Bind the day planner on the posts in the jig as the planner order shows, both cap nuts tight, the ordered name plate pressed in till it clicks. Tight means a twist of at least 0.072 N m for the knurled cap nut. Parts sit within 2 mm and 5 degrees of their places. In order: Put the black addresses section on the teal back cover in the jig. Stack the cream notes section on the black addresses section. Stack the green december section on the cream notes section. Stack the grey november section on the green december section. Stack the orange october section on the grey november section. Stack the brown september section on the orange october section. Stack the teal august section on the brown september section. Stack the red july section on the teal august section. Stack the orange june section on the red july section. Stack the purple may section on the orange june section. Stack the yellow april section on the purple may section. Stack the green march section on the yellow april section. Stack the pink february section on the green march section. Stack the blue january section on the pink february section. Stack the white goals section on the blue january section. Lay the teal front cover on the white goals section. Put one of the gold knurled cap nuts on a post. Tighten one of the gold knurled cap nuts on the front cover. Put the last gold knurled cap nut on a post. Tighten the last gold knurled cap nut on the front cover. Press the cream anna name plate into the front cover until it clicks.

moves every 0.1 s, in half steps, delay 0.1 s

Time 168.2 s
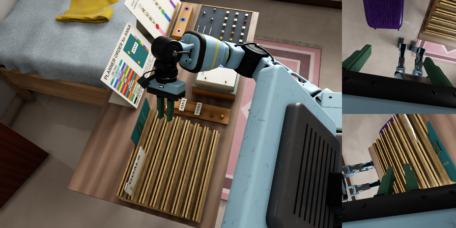C563 R475700344490582444414521546022e545693392 L490665234500600499528501596110e518621163

R420506424529474517500
R434510438524478514500
R457514460514486509500
R478514482507494504500
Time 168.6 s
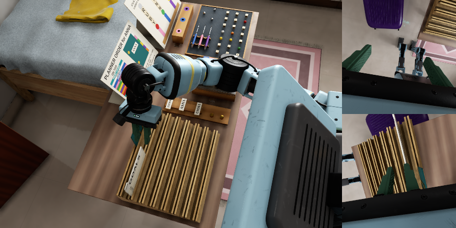C563 R458701328490591460405503531022e528685375 L490665234500600499528501596110e518621163

R492510497
hold
R500502500499500501500
hold
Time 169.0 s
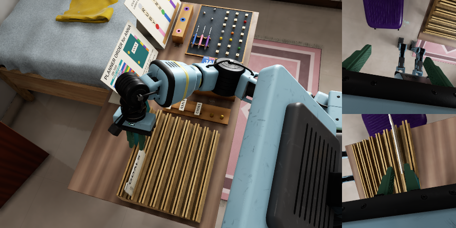C563 R455702325489592463404500528022e526684372 L490665234500600499528500596110e518621163

R501502501
R500508503
R499518501
R499532501
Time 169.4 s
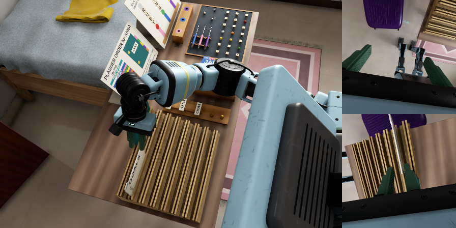C563 R455703325489592462404499528022e526685372 L490665234501600499528500596110e518621163

R499542501
R497546503
R499544501
R500534500
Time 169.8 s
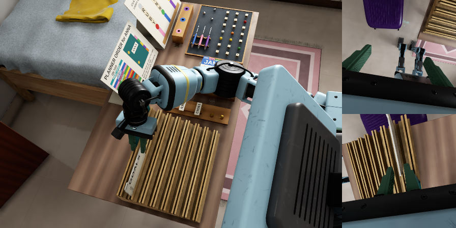C563 R455711326489592462404500528022e527689373 L490665234501600499528500596110e518621163

R500522500
R500510500
hold
hold
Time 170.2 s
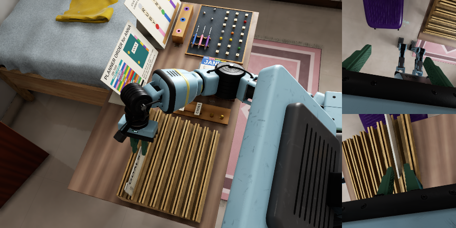C563 R455716326489592462404500528022e528692373 L490665234501600499528500596110e518621163

R500500500501500499478
hold
R500500500500500500500
hold
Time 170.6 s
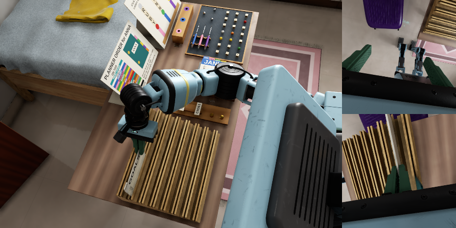C563 R455716326489592463404500528003e528692373 L490665234501600499528500596110e518621163

R500498500
R500486500
R500468500
R500444500
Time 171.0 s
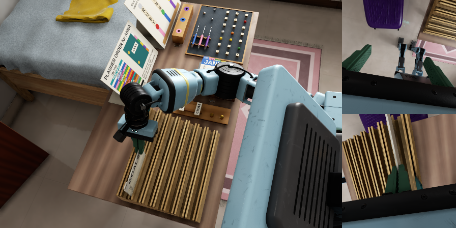C563 R455715326489592462404500528002e528691373 L490665234501600499528500596110e518621163

R500430500
R500438500
R500458500
R500478500
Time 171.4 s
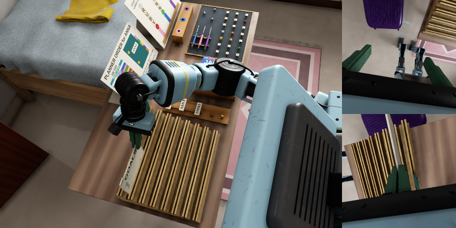C563 R455702326489592463404500528002e526684372 L490665234500600499528500596110e518621163

hold
hold
hold
R506484503496502498500
R511468509493506496500
